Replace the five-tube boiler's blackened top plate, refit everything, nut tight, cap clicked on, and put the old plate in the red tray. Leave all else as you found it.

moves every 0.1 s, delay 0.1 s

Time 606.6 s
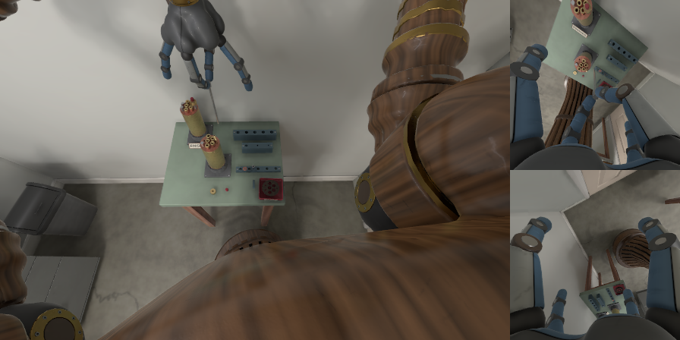C565 R666601321500600500407500462195t500390679i609500679m500609679r391500679e576528371 L463592359500600501525499597006t500514678i615500677m500488678r385500677e372540308

L468500490499511501500e479486479
L475499492500510501500e484488483
L482499493500508500500e489497489
L488499494499506500500e493503494
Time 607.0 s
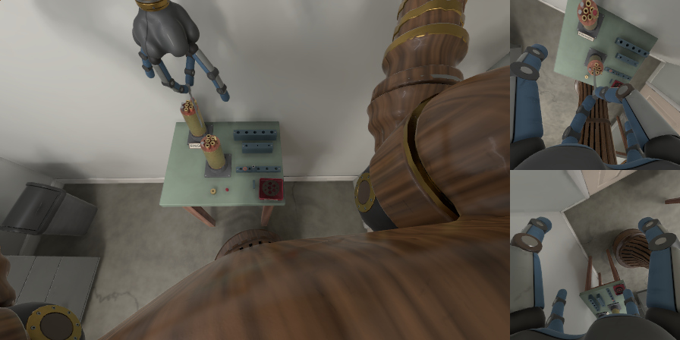C565 R666601321500600500407500462195t500390679i609500679m500609679r391500679e576528371 L451593355500600500540500592006t500514678i615500677m500488678r385500677e364536300

L492502496499503500500
L496516498500502500500
L498529499
L499530498
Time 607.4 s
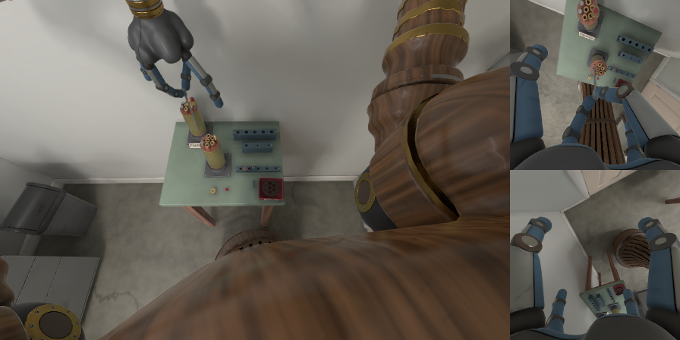C565 R666601321500600500407500462195t500390679i609500679m500609679r391500679e576528371 L450599355500600500543500590006t500514678i615500677m500488678r385500677e362540299

L499523498
L499511498
L499503498
hold
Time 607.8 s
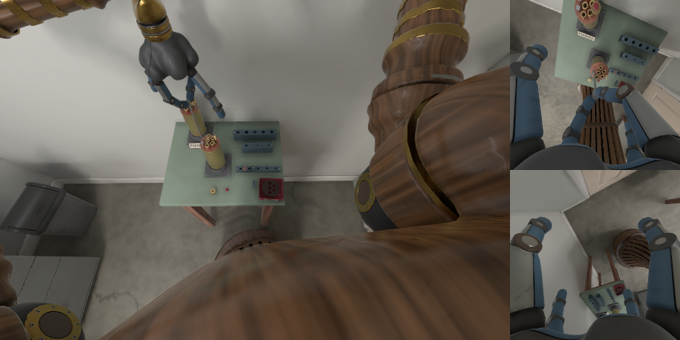C565 R666601321500600500407500462195t500390679i609500679m500609679r391500679e576528371 L449606355500600500543500590006t500514678i615500677m500488678r385500677e361543299

L500499498
hold
Lm500522486
hold
hold
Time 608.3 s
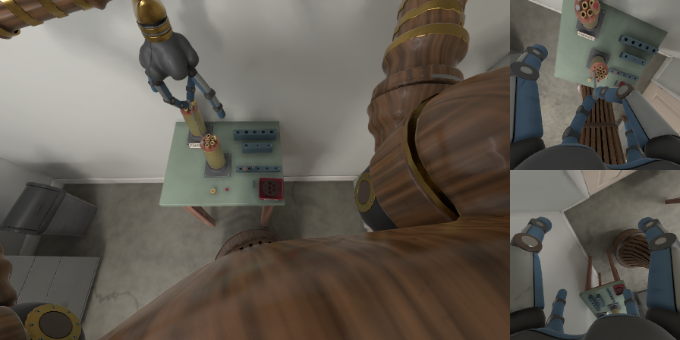C565 R666601321500600500407500462195t500390679i609500679m500609679r391500679e576528371 L450606355500600500543500590006t500514678i615500677m500488678r385500677e361543299

L499500498
L499501498
L499503499
L499504499501500500500
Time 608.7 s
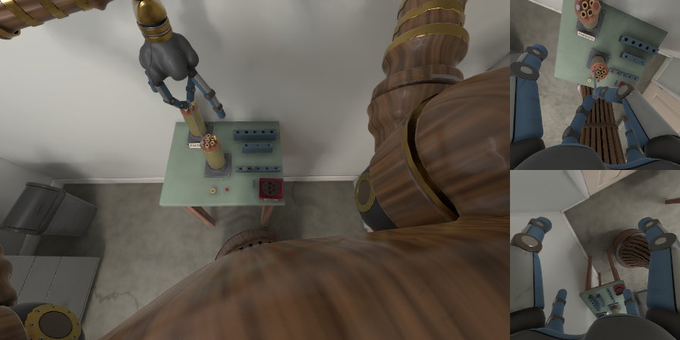C565 R666601321500600500407500462195t500390679i609500679m500609679r391500679e576528371 L449606355500600500543500590006t500514678i615500677m500488678r385500677e361544299

L500505499
L499506499
L499506499501500499500
L499505499
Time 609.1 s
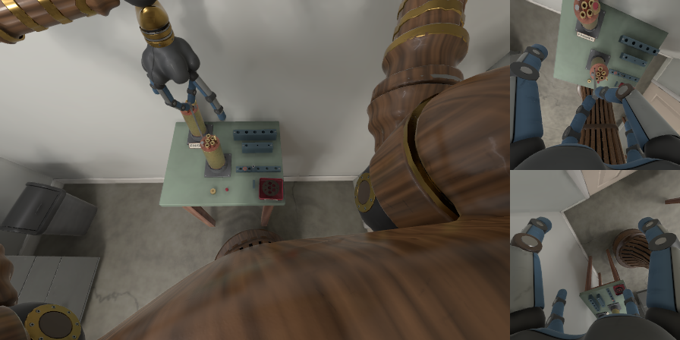C565 R666601321500600500407500462195t500390679i609500679m500609679r391500679e576528371 L449609355500600501543499590006t500514678i615500677m500488678r385500677e361545299

L499503498
L500502498
hold
hold
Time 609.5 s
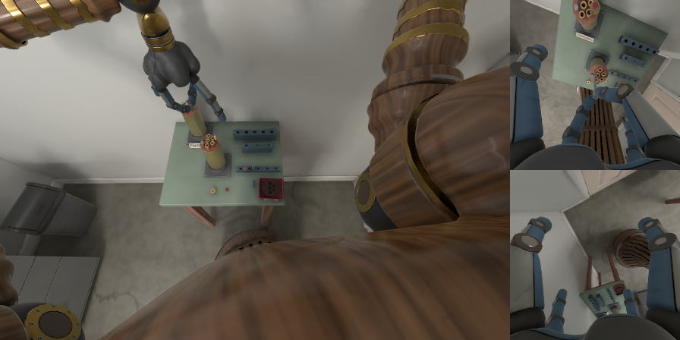C565 R666601321500600500407500462195t500390679i609500679m500609679r391500679e576528371 L450611355501600501543498590006t500514678i615500677m500488678r385500677e360546299

hold
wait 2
L499500498
hold
L499501497
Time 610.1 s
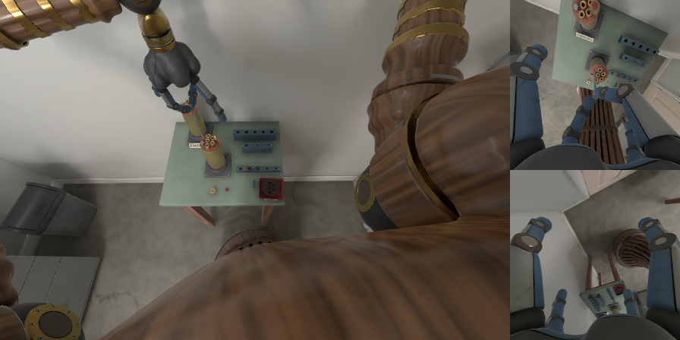C565 R666601321500600500407500462195t500390679i609500679m500609679r391500679e576528371 L450611355501600501543498590006t500514678i615500677m500488678r385500677e360546299

L499502497
L499503498
L499504499
hold
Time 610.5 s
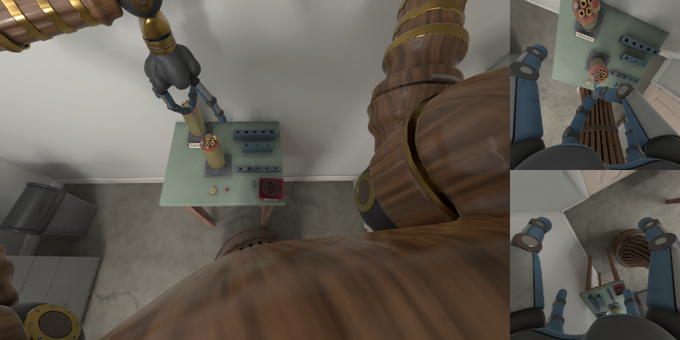C565 R666601321500600500407500462195t500390679i609500679m500609679r391500679e576528371 L449613355501600501543498590006t500514678i615500677m500488678r385500677e360547299

hold
hold
L499504498
L499510499
